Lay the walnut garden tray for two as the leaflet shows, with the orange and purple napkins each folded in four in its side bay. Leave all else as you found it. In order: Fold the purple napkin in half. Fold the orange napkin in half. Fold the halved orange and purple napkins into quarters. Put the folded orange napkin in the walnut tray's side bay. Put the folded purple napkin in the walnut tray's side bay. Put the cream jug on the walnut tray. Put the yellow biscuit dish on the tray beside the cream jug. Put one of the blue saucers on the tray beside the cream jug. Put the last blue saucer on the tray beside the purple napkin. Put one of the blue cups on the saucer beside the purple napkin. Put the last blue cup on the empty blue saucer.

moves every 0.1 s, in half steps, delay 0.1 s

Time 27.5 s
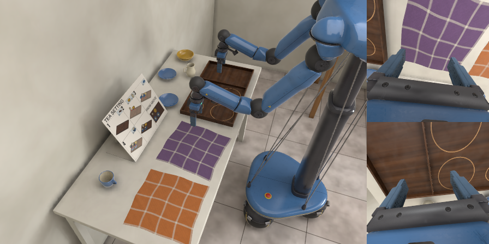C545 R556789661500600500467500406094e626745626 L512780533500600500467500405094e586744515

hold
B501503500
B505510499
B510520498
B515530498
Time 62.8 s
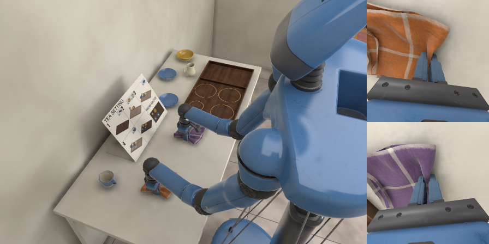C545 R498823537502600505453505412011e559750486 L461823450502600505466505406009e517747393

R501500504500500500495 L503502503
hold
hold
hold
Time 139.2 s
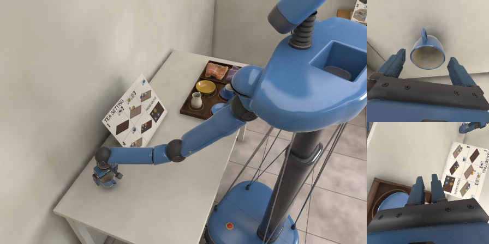C545 R554782554428562468444421475019e642769512 L398811462482597518430500429094e489746452

L497518503
hold
hold
hold
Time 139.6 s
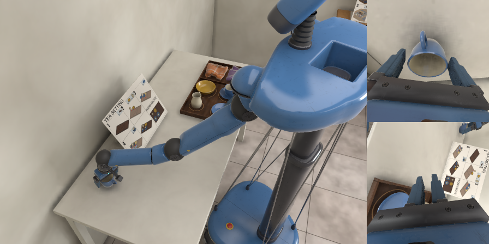C545 R554782554428562468444421475019e642769512 L398815463482597518430500429094e487744452

L502502501500500500460
L500502500500500500460
L500502500500500500460
hold
L500500500500500500460
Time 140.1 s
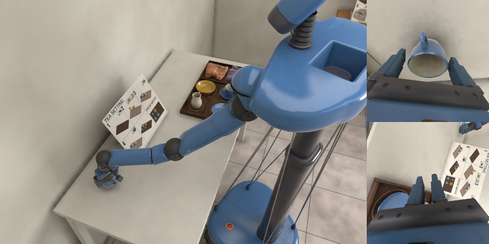C545 R554782554428562468444421475019e642769512 L398816463482597518430500429088e487744452

L500498500500500500460
L502502499500500500490
L502498501500500500490
L503482503500500500490
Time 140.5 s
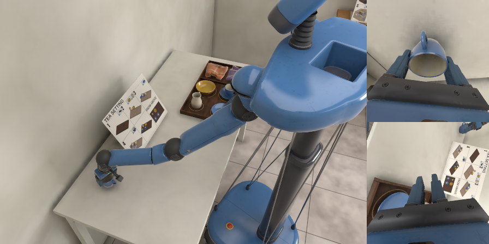C545 R554782554428562468444421475019e642769512 L398816463481596518430500429073e488744452

L506462508
L520448523
L538442541
L547444552
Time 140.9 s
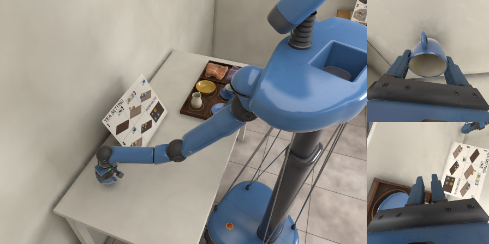C545 R554782554428562468444421475019e642769512 L400809465481596518430500429073e491748453

L547452554501500498500
L537464544
L524476530
L512488514
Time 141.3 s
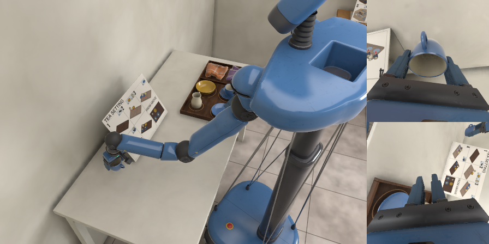C545 R554782554428562468444421475019e642769512 L409798476481597518430500429073e499755458

hold
L500498500
hold
hold
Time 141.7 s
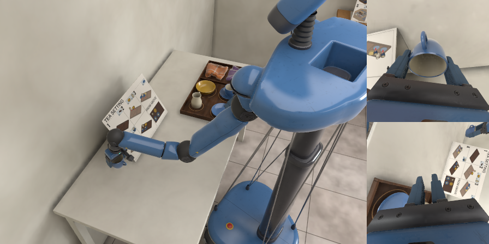C545 R554782554428562468444421475019e642769512 L411797478482597519430500429073e500755458

B495495500
B486487500
B476478501
B469472501
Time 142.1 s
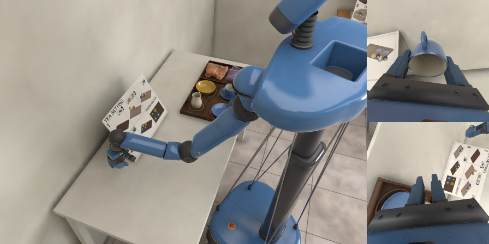C545 R559782554428562468443422475019e649770512 L417798478483597518430501429073e507755458

B466469501
B466469501
B469472501
B475478501
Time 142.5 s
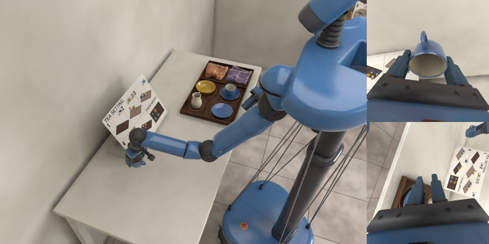C545 R580782555428561468444421475019e665769512 L437796478481596518430500429073e523755459

B484486501
B494494500
hold
hold
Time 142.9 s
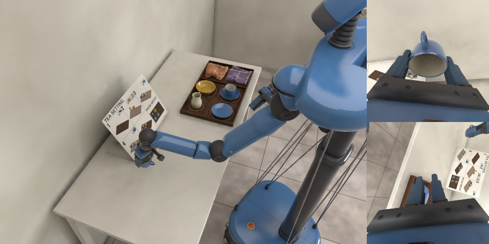C545 R587782555428561468444421475019e675769512 L445796477481597518430500429073e533755459

hold
hold
hold
hold
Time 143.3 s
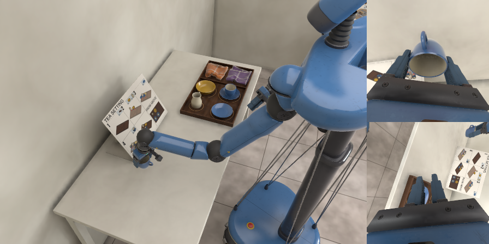C545 R586782555428562468444421475019e674769513 L444797478482597518430501429073e533755459

hold
hold
hold
L516500515500494500500
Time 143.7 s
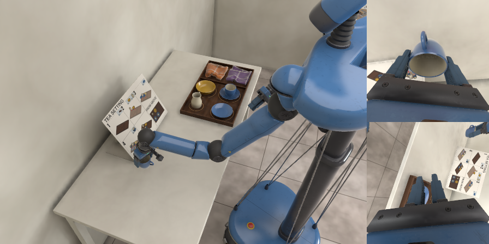C545 R587782555428562468444421475019e675769513 L444797478482597518430500429073e533755459

L536498534500486500500
L553500553500478500500
L565502567500470500500
L572504574500468500500
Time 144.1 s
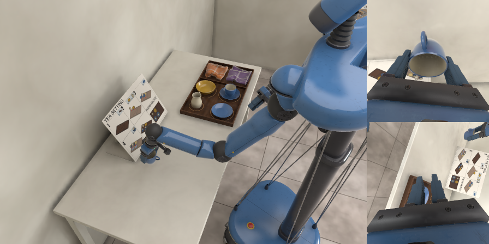C545 R587782555428562468444421475019e675769513 L455797488479597515443500418073e543761463

L573504576500468500500
L573504576501468498500
L576504575501468498500
L576502575500466500500
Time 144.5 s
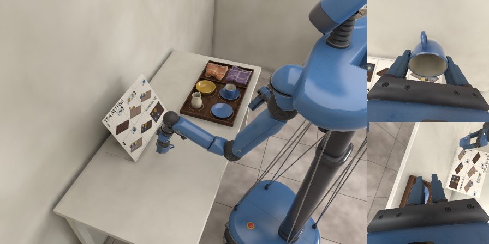C545 R587782555428562468444421475019e675769513 L471798505476597509465500406073e555766468

L573502576500466500500
L573502576500468500500
L576504575501468498500
L574504574502468499500
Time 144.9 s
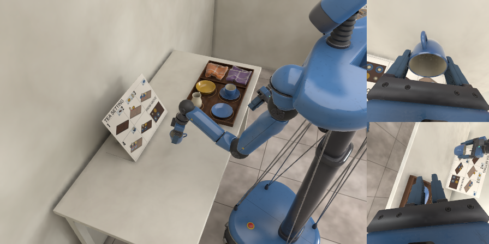C545 R587782555428562468444421475019e675769513 L486799520474597503486499401073e561767472

L574502574502466501500
L575502577500466500500
L575502577501468498500
L575504577501468498500
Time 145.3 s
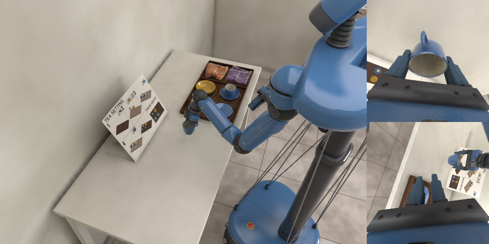C545 R587782555428562468444421475019e675769513 L502800537474596497512500401073e566767479

L576504575500466500500
L576502575500466500500
L576502575502468499500
L575502577502468499500
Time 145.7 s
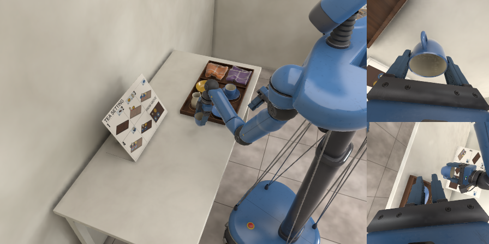C545 R587782555428562468444421475019e675769513 L521801556476597490540500408073e569763492

L576502575500466500500
L578502575500466500500
L575502577502468499500
L574502574502468499500
